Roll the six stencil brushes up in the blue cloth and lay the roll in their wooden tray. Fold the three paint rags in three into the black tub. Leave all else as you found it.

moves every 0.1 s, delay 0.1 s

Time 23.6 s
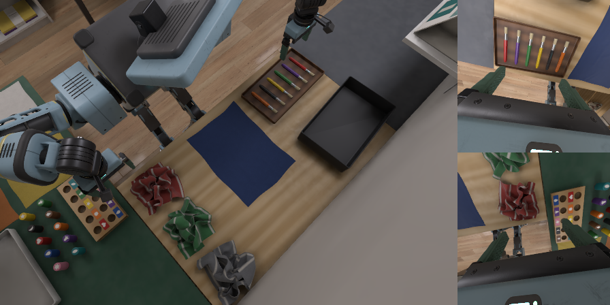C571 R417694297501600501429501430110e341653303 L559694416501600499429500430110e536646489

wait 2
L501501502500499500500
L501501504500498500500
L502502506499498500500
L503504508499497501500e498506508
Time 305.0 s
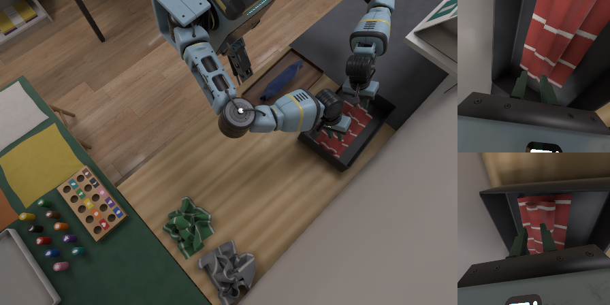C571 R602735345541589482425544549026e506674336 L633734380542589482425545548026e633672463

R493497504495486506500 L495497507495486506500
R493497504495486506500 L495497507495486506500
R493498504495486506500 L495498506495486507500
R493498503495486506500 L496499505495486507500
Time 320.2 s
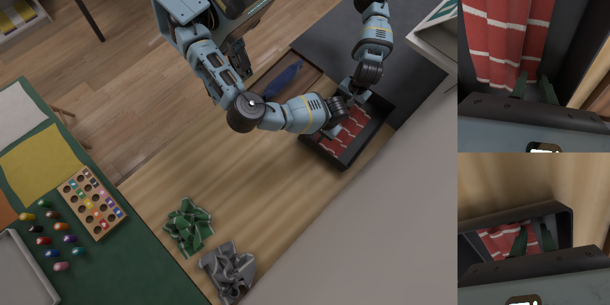C571 R586746350501600499426502567027e513672340 L620746386501600498426502567027e631683463

R501502500 L502501499
R503504500501499501500 L503501499
R505504500 L503501498501500501500
R506502498501500501500 L503501498
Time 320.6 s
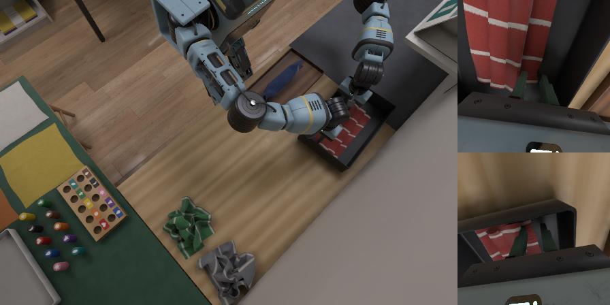C571 R587747350500600500426501567027e513673340 L621746386501600499426502567027e631683463

R507501496 L502501498
R507501495 L502501499
R505501496
R503500497
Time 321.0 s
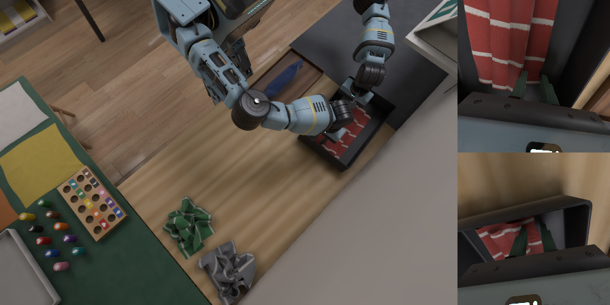C571 R590748348500600500426500567027e516674343 L622746385500600499426501567027e630683462

hold
R501500499
hold
hold
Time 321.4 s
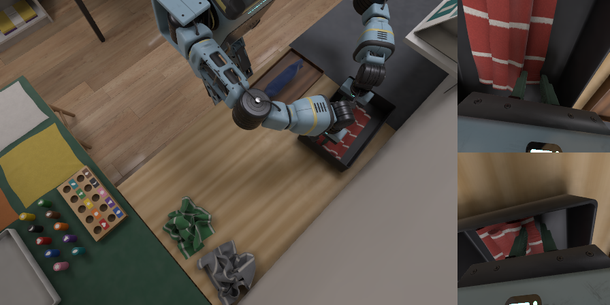C571 R591748348500600500426500567027e517674343 L622746385501600499426501567027e630683462

R500502500 L500503500
R500503500 L500506500
R500504500 L500507500
R500504500 L500506500
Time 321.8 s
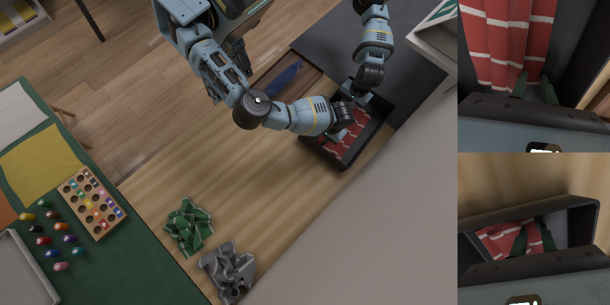C571 R591748348500600500426500567027e517674343 L622748385501600499426501567027e630684462

hold
L499503500
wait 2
R500505500499500499500 L500503500500500500500
R500505501498500497500 L500503499499500499500
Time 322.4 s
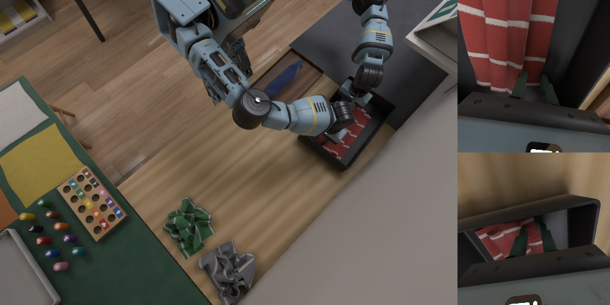C571 R591748347500600500426501567026e517674343 L622749385501600499426501567027e630684462

hold
hold
L500503500
hold
R499504500501500501497 L500503500500500500497
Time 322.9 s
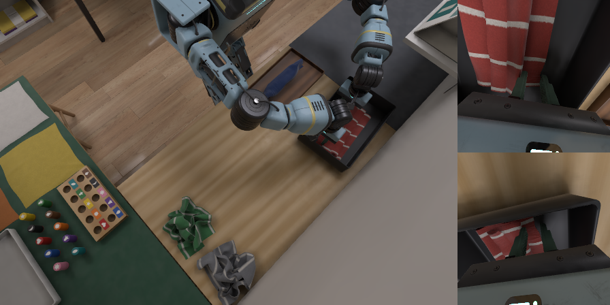C571 R591748348503600497426504567027e516674342 L622749385502600498426502567027e630684462

hold
R500504500501500500497 L500503500500500500497
R499504500501500500497
R499504501501500501497 L500503500499500500497
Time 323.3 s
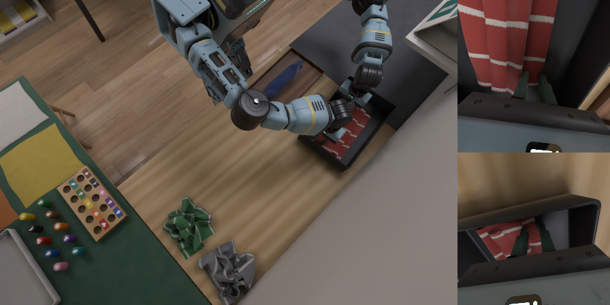C571 R591748348504600497426505567023e516674342 L622749385502600499426502567022e630684462

R499504501501500501497
R499504500501500501497 L501503500500500500497
R499504500501500501497
R499504500500500501497 L501503500500500500497
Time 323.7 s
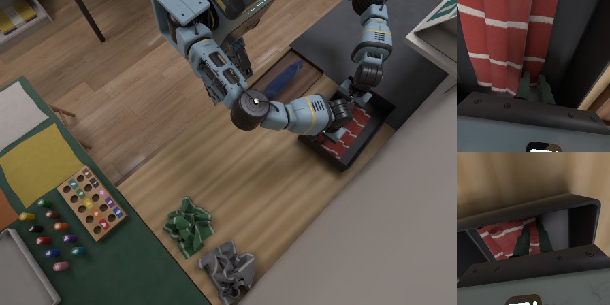C571 R591748348503600497426504567017e516674342 L622749385502600498426503567017e630684462

R499504500500500501497
R499504500501500501497 L500503500500500500497
hold
R499504500501500500497 L501503500500500500497
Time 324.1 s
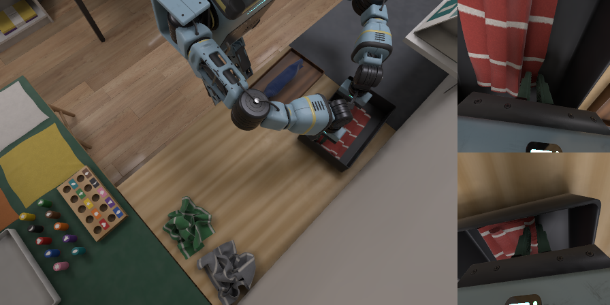C571 R591748348503600497426504567013e516674343 L622749385502600498426503567012e630684462

hold
R499504501500500501497 L500503500500500500497
hold
R499504500501500501497 L500503500500500500497
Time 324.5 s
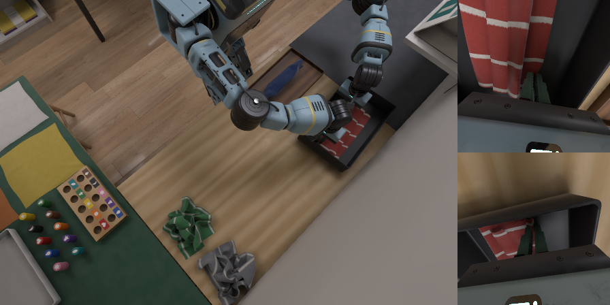C571 R591748348503600497426505567006e516674342 L622749385502600498426503567005e630684462

hold
hold
hold
hold
L500504500500500500506
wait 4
R498499501499500498500e496494496 L501497500499500498490
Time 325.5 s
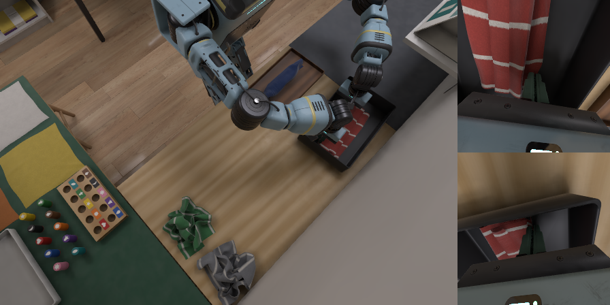C571 R591748348503600497426504567002e516674343 L622749385502600498426503567002e630684462

R498492502497500495500 L502490500497500495500e505491505
R499482502495500492500 L503481499495500492500e507486507
R501476503494500490500 L504476499493500489500
R502474502494500489500 L505474500493500488500
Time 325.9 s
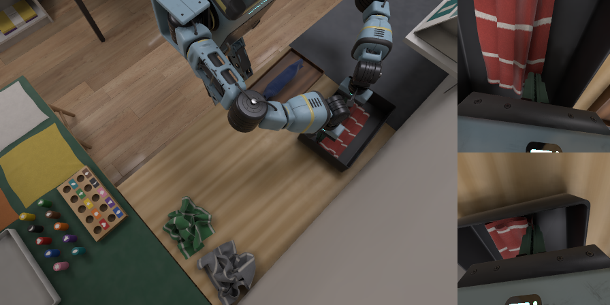C571 R591745348510599493427512567002e513670339 L623744385509599493427511567002e632681464

R504474500494501489500 L505474500493500489500
R506474499494501489500 L506474499493500489500
R507473499493501489500 L507474499493501489500
R507473499493501489500 L507474499494501489500
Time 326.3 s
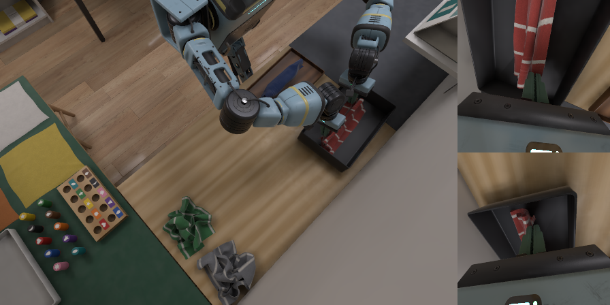C571 R592733349526595483431530565002e507663336 L625733385526595482431531565002e634675467

R507473499493501488500 L507474500494501489500
R506473498493501488500e492487497 L506474499493501488500e504486505
R506473497494501489500e493487497 L506474498493501489500e503486504
R505474497495501492500 L506474498494500491500e502487503
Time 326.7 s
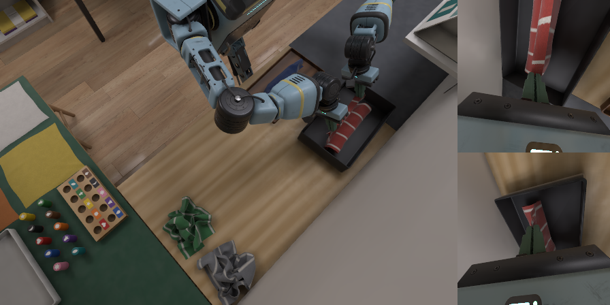C571 R595721348542587473439549562002e503658334 L628721384542587472439549562002e636670470

R505474497496501494500 L505474497496500494500
R505474496496501495500 L504475496497501495500
R504475495496500496500 L505475496497501495500
R505475495497500496500 L505474496497500496500
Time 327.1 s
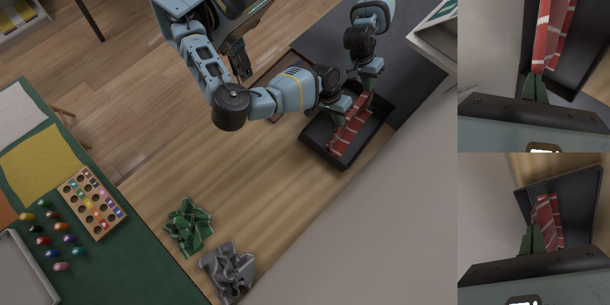C571 R597711347550580467445558559002e502653333 L629710383550580467444559558002e637664470

R505475495497501496500 L505474495497500496500
R506475494497501496500 L506476494497501496500
R506475494497501496500 L506475494497501496500
R506474494497501496500 L506475495497501496500
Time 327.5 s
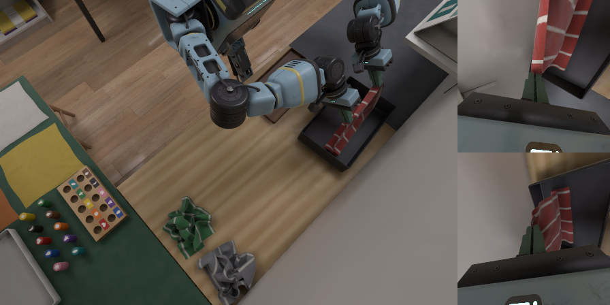C571 R599698345555575462449565556002e501649334 L632698381555574462450566556002e637660470

R506475495497500496500e498486502 L506475494497500496500
R506476495498500497500 L507475494498500497500e499485500
R506476494 L507475494498500498500
R507476493499500499500 L507476494499500499500
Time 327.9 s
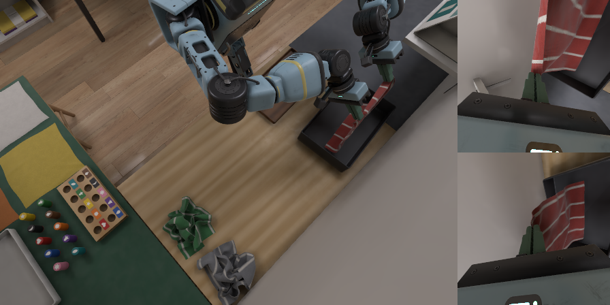C571 R602687342558570459453570554002e500643335 L635686379559570459454571554002e636655470

R507477493 L507477494
R508476493 L507477493499500499500
R508477493499501499500 L508476493
R508477493 L508477493499501499500
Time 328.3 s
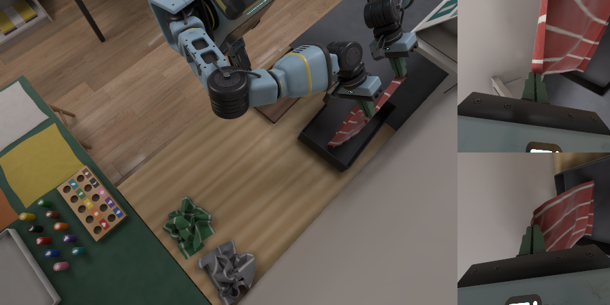C571 R605676339559569459454571553002e501639336 L638676376559569458454572553002e635650469

R507478493 L508478493
R506483494 L507482494499500499500
R504489495 L505488496
R502494498499500499500 L502494498
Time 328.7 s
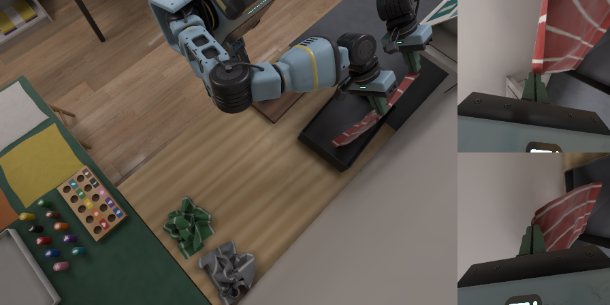C571 R608667337560568458455572553002e503636338 L641666373560568457455573552002e634646467

R501498500
hold
hold
R500500500
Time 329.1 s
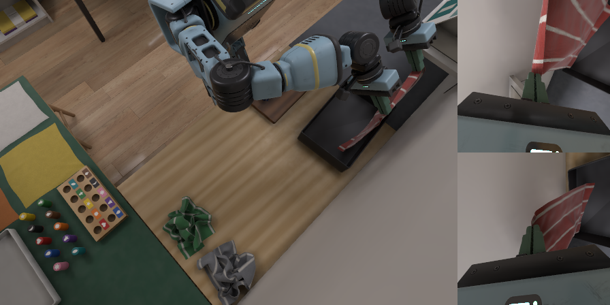C571 R609665336560567457456573552002e503636338 L641665373560567457456573552002e634645467

hold
hold
hold
hold
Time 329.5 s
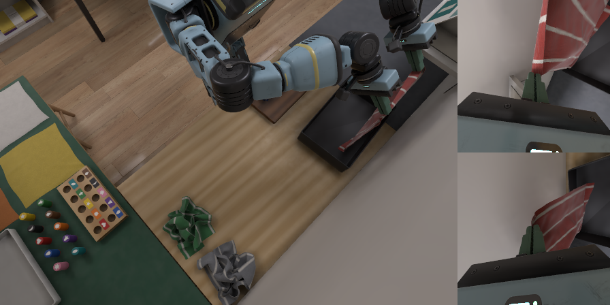C571 R609665336560567457456573552002e503635338 L641665373560567457456573552002e634645467

hold
hold
hold
hold
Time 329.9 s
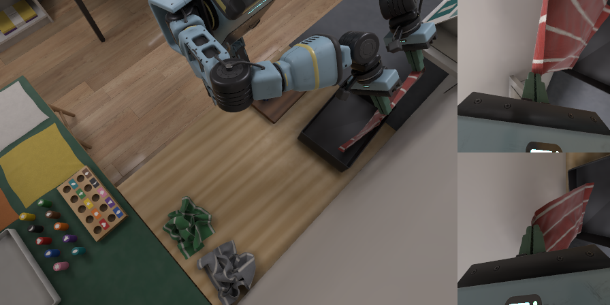C571 R609665336560567457456573552002e503635338 L641665373560567457456573552002e634645467

hold
hold
hold
hold
R500497500 L500499499
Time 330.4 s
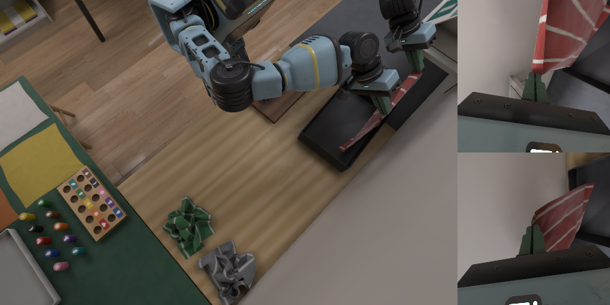C571 R609665336560567457456573552002e503635338 L641665373560567457456573552002e634646467

R501493500 L500498499
R501489499 L501497499
R501487499 L501497499
R501486500 L500497499
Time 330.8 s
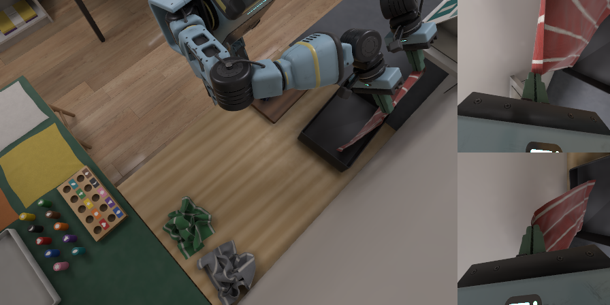C571 R609663336560567457456573552002e503634339 L642664372560567457456573552002e634645467

R501487500500500501500 L500498499
R501490499 L501498500
R501493499 L501498500
R500496499
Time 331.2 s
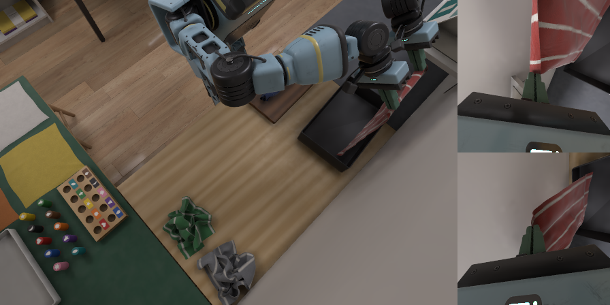C571 R610657336560568457455572552002e504632340 L642663372560567457456573552002e633645466

hold
hold
hold
hold
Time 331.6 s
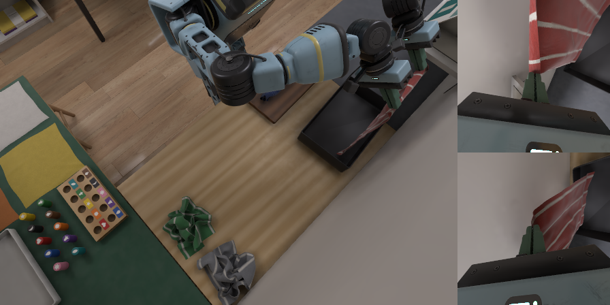C571 R610656336560568457455573552002e504632340 L642663372560567457456573552002e633645466

hold
hold
hold
hold
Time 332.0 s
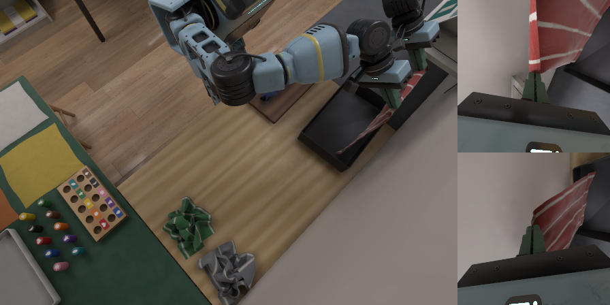C571 R610656336560568457455573552002e504632340 L642663372560567457456573552002e633645466

hold
hold
hold
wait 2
R497500503 L497500502
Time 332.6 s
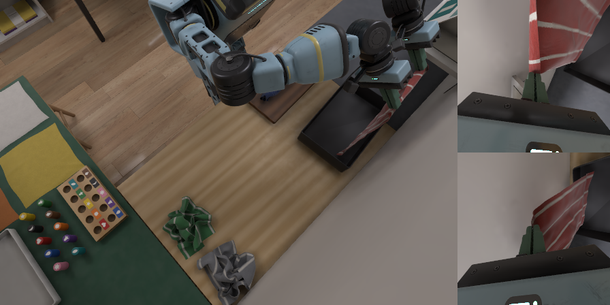C571 R610656336560568457455573552002e504632340 L642663372560567457456573552002e633645466

R495500505 L495500505
R492499507500500499500 L492500507
R490499509 L490500509500500499500e501496505
R489499509 L489500510
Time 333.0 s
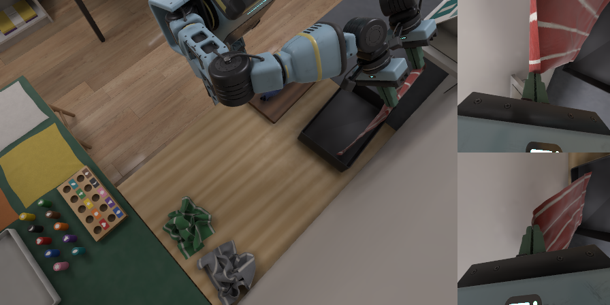C571 R608656337560568457455573552002e502631340 L640663373560567457456573552002e634645467

R489499509499500500500 L490499510
R490500509 L490500509
R490500509500500499500 L490500509
R489500509500501499500 L490500510499500499500
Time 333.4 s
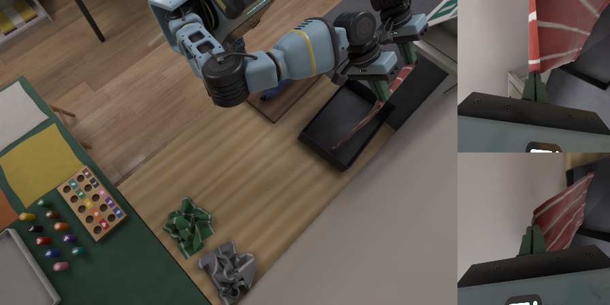C571 R603656342560567457456573552002e499630339 L635663378561567456456574552002e634643469

R489499509 L489500510
R490499510e493494500 L490500510
R490501510499500500500 L490501509
R490502510 L490501509
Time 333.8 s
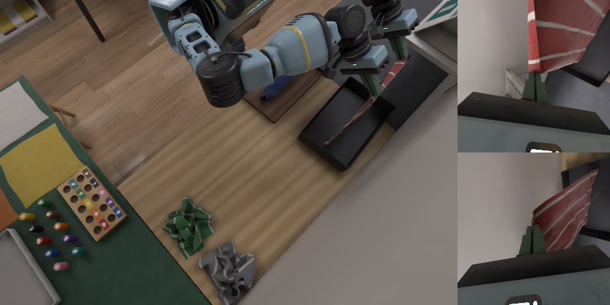C571 R599656345561566456457574552002e496629338 L631663382561566456457575551002e635644471

R490501509500500499500 L490502509500500499500
R491504508 L491505509
R492507507500500499500 L492508507e501499503
R495511504500500499500 L495511504500500499500
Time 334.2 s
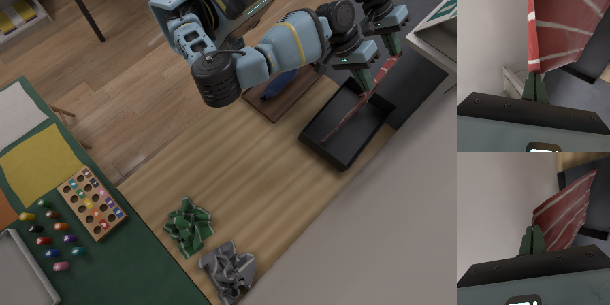C571 R594657350561566456457574551002e494628337 L626664386562565456458575551002e635644472

R497513502501500499500 L498513502
R500513500501500499500 L500514500501500499500
R502513498500500498500 L502514498501500498500
R504513497 L503512497
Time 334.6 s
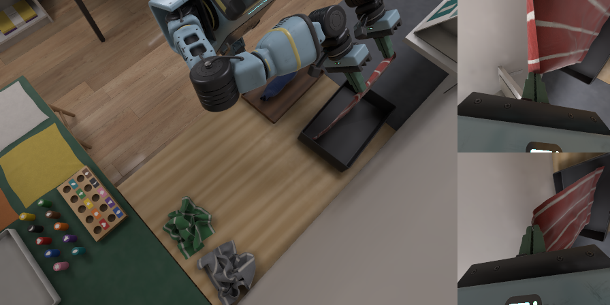C571 R592662351562565456459575552002e493631336 L625670387563564456459575551002e636645473

R505512496500500498500e500504498 L505512496500501498500
R506512495 L506512495
R506512494 L507511494500500499500
R507511493500500499500 L507511493
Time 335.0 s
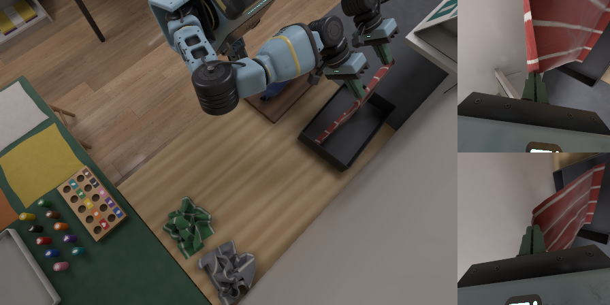C571 R595668349564563456461576552002e494634335 L627675386564563456461576552002e636648472

R508509493 L507510493500500499500
R508510493 L507509493
R507510493500500499500 L508510493500500499500
R507509493 L508510493
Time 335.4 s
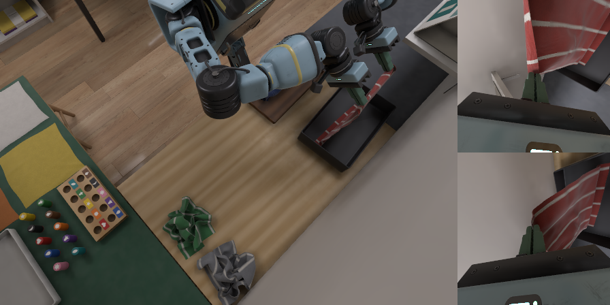C571 R597672347564563456461576552002e495637334 L630679383565562456462576552002e636651471

R507510493 L507510493500500499500
R507510494500501499500 L507510494
R507510494 L508510494
R507511494 L507510494500501499500
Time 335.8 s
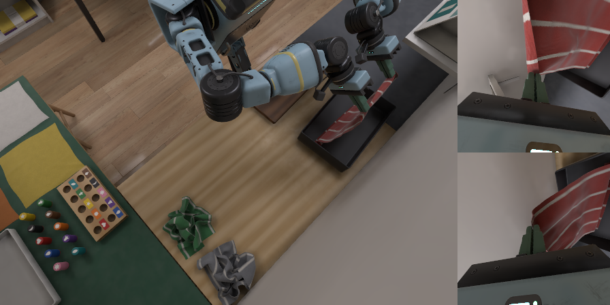C571 R601677343565562456463577552002e497640334 L633684379566561456463577552002e636653470

R508510494500500499500 L507510493
R507510494 L507510493
R507510493 L507510493500500499500
R507510493500500499500 L507511494
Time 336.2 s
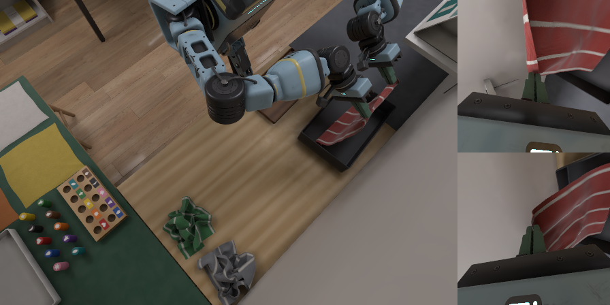C571 R604681341565561456463577552002e499644334 L636688377566561456464577552002e636656469

R507511494 L507510494
R505508495 L506508495
R503505497500500499500 L503506497
R502503499 L501503499
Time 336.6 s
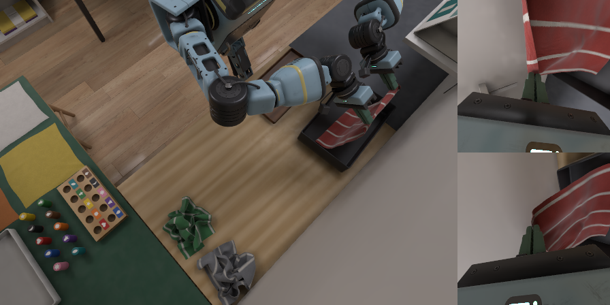C571 R607686338566561456464577552002e500647334 L640692374566560456464577552002e636658468

hold
hold
hold
hold
